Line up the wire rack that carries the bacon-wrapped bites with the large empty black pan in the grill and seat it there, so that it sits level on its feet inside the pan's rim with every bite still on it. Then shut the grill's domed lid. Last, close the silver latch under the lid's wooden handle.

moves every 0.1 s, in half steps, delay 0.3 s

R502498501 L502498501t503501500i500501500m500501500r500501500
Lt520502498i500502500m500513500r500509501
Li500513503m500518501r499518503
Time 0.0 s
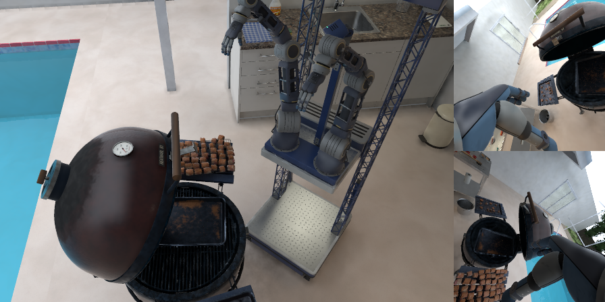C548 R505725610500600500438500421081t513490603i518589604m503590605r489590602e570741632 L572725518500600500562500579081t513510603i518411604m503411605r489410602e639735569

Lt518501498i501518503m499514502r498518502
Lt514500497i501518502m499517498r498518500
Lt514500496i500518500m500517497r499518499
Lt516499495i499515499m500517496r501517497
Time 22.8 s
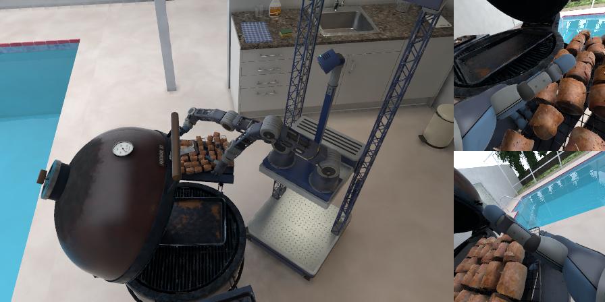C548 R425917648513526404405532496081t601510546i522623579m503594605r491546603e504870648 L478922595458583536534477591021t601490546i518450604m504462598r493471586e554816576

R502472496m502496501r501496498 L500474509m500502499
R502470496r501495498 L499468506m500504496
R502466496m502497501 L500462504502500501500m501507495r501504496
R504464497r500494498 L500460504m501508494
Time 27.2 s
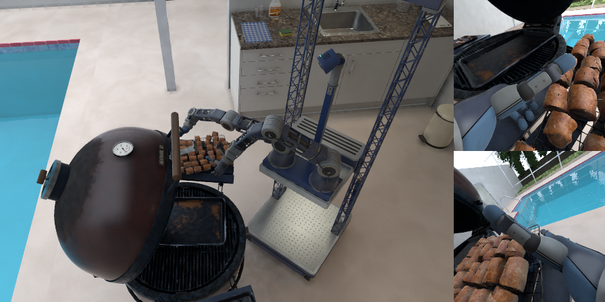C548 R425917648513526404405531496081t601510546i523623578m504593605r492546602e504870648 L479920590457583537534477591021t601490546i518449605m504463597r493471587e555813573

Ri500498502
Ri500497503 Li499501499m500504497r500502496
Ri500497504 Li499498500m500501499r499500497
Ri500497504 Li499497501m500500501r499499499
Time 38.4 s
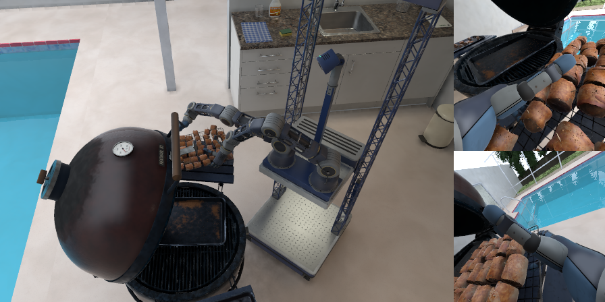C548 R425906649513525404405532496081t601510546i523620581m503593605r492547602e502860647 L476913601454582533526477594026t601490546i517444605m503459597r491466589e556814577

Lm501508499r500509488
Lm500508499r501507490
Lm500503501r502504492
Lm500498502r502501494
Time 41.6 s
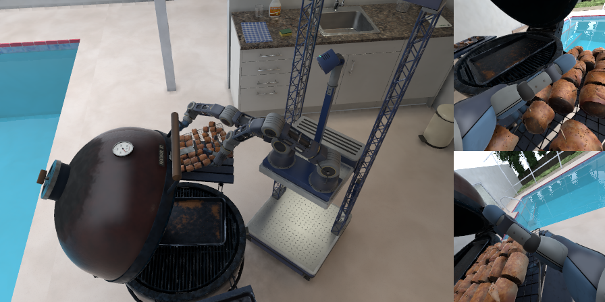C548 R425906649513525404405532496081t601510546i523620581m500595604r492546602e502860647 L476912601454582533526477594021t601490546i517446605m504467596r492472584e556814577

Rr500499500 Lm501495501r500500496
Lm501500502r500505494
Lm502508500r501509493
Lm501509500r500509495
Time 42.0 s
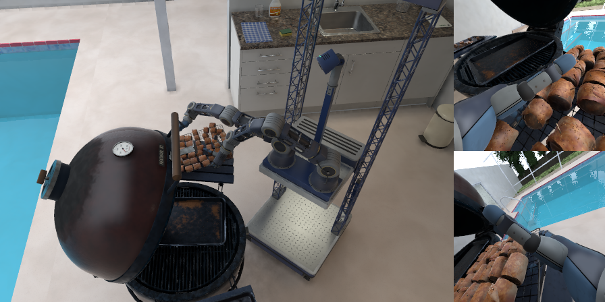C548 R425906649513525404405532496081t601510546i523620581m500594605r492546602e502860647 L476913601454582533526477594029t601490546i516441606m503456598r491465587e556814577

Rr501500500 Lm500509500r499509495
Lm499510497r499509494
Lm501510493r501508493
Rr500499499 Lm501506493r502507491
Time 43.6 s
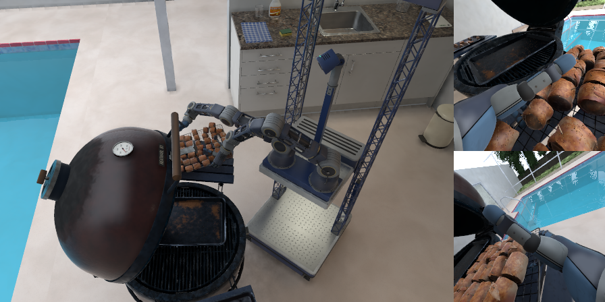C548 R425906649513525404405532496081t601510546i523620581m501594604r493547602e502860647 L476913601454582533526477594026t601490546i517443606m505460600r492468587e556814577

R523496498493508510500r500499499 L507490481493510505500m501503495r501505491
R529496496496510507500 L507492477496512503500m500497498r502501494
R532498493500512504500 L507494472498512499500m500492501r501498497
R532500493501512503500r500499500 L509496473499512497500m500491501r501495499
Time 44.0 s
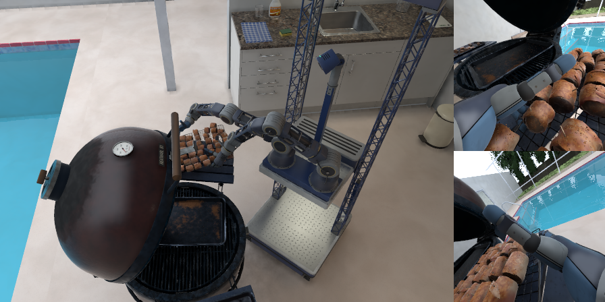C548 R428907649507520402404527499081t601510546i523620581m500594604r493546602e503854648 L476912598451582531531484594020t601490546i517446605m505468596r491474584e557812579

R528504493502510501500 L509502478502510496500m501491501r500496499
R522506495505506498500m505495502 L507508481504508495500m500494501
R515510496508504497500 L504512487505506494500m499500502r500502498
R510514498505502498500 L504514493504504493500m499508501r501507496
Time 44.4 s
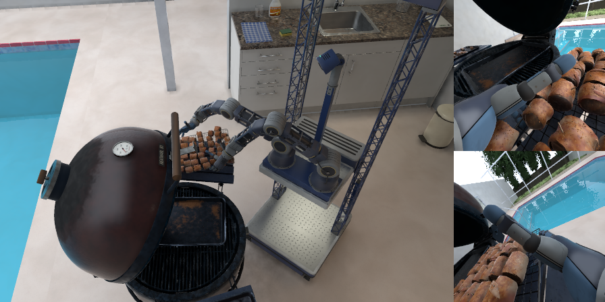C548 R433908648498520402404528507081t601510546i523620581m500594604r493546602e503844646 L477914593454582534539483591027t601490546i517443606m505458597r492467586e557811576

R505518498505500498500 L504516497503502495500r501509496
R503516499505500498500m504495501 L504516500504502495500i500506499m500509499r500509495
R501514498r501497498 L504514500m502510495r499510492
R503512499r501496498 L504512500m501509494r499510488
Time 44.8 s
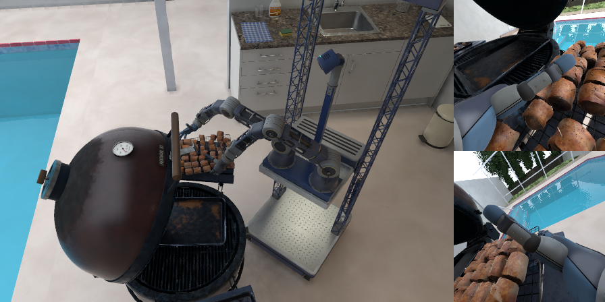C548 R435913647497524403405531511081t601510546i523620581m502594605r492547603e503843645 L477918591459583539541479589025t601490546i517444606m503461600r491466589e555813573

R503508499500498500500m502498501 L504508500m501505494r500510488
R503504499r500495498 L504504500m500498498r502508489
R503502499502500501500 L504502500m500491501r502505491
R502500501m501499500 L505500498m500491501r502502494
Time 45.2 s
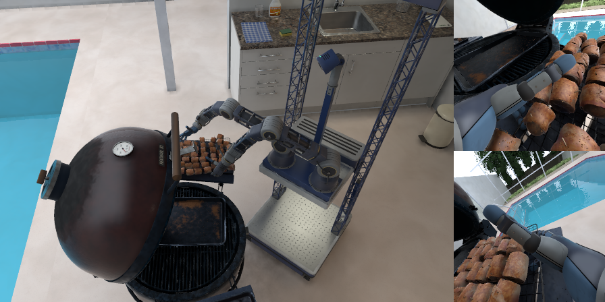C548 R435917647497525403406532511081t601510546i523620581m504592605r493548602e502845645 L477923592460582540541477588019t601490546i517448605m504469596r491471586e554815573

R502500501 Lm500493503r502500496
Rm501500500 Lm500499502r501498497
R504500500m501501500 Lm500502501r500497499
Lr499496500
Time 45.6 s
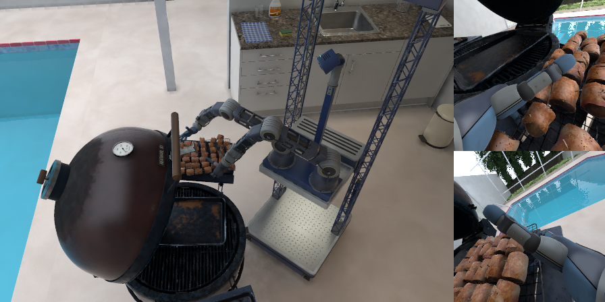C548 R435917647497526403406531511081t601510546i523620581m504591605r493545601e502846645 L477924592460582540541477588023t601490546i517448605m504460596r492472584e553816574

Rr500499500 Lr499498502
Lm500501500r499500502
L504498500r500505500
R501498503 L507500504497496501500
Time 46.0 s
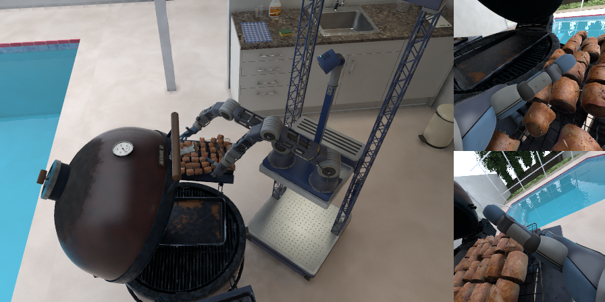C548 R435918647497526404406531511081t601510546i523620581m505592605r493543601e502846645 L477923591460582540541477588022t601490546i517448605m504462597r492467585e553816573

R497498505499498502500 L508500506496492505500r500503499
R492498507499494502500 L510498507495492506500r500501499
R486498506499492502500 L509498504495494506500r500499500
R479498506501490503500 L505498507
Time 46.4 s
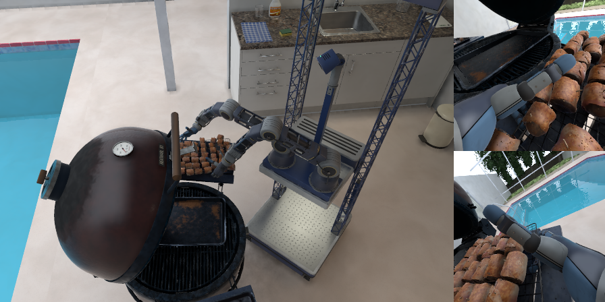C548 R434918648498526403405531511081t601510546i523620581m505592605r493543601e502847646 L478924592458582538539479590022t601490546i517448605m504462598r492471585e554816575

R479498503501490503500 L503498508499498502500
R478496500501490503500 L503498508
R480496499499490502500 L502498510
R485496499498492504500 L500496509
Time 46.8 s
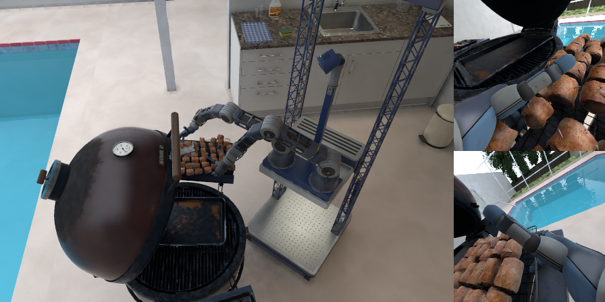C548 R431918649503526404405530505081t601510546i523620581m505592605r493543601e502853647 L478924593454582534537482591022t601490546i517448605m504462598r492470585e554817577

R490496497499494502500 L501496507
R495494497
hold
hold
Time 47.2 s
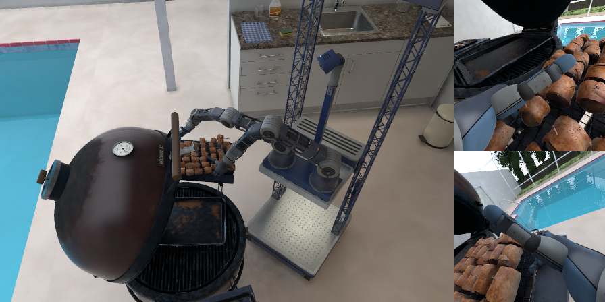C548 R426918648510526404404528498081t601510546i523620581m505592605r493543601e503865648 L478924594454582534536482592023t601490546i516446605m504462598r492470585e554817578

hold
hold
R503494499501500503500 L502494505502502501500
L502492505504502500500
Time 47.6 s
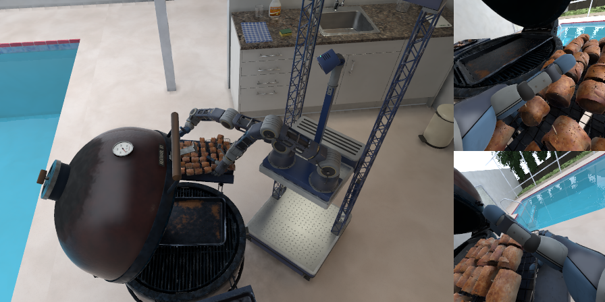C548 R426918648510526404404528497081t601510546i523620581m505592605r493543601e503866648 L478924594454582534536482592023t601490546i516446606m504462598r492470585e554817578

R503492499499500502500m500499500 L503488504i501503499e503490504
R503488499 L503486504502500501500i501504499
R502486501 L502486505502500501500
R503484499m502499500 L502482505
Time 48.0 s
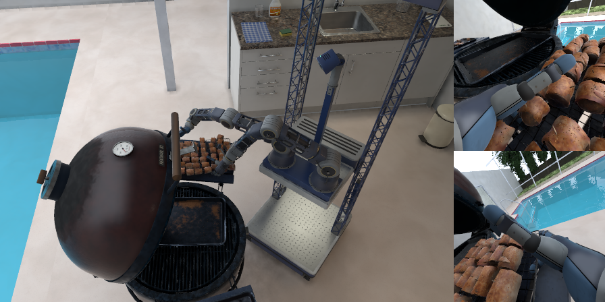C548 R426918648510526404404528497081t601510546i523620581m504592605r493543601e503865648 L478923594454582536536480591024t601490546i516445606m504462598r492470585e554816578

R503480499 L500478504501502503500i500505499m500501499r501501499
R503476499r500498499 L500474504501502503500m500502499r501502497
R503472499r500497499 L500468504m500503498r501503496
R503468499 L499464502r501504495
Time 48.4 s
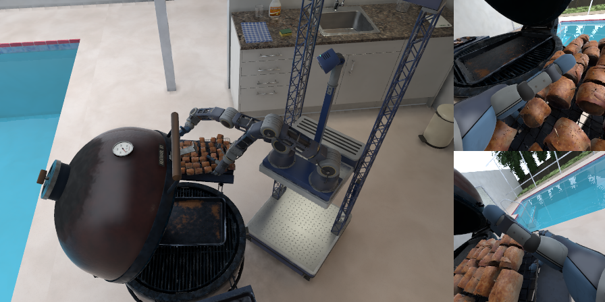C548 R426916648510526404404528497081t601510546i523620581m504593605r492546602e502863648 L479922595454581537536479591025t601490546i517444606m504462598r492469587e555815578

R503466499r500495498 L499460502m500504497
R503466499m501499500 L499460502
R503468499 L501462503
R503472499m500500501 L500466500m500502499r501504496
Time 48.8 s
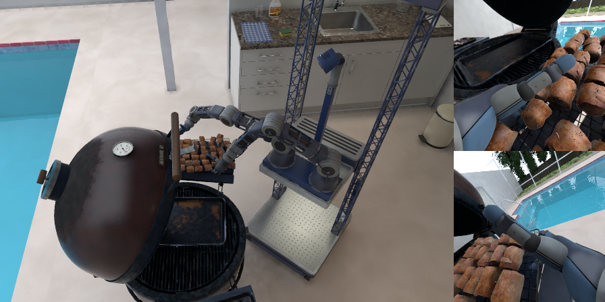C548 R426912648510526404404528497081t601510546i523620581m505593605r492547602e502859647 L478918595454581537536479591023t601490546i517445605m505463597r492468588e556812577

Rm500501500 L500474500m500501500r501504495
Lm500499501
Lm500498501
R503490499 Lm500497501
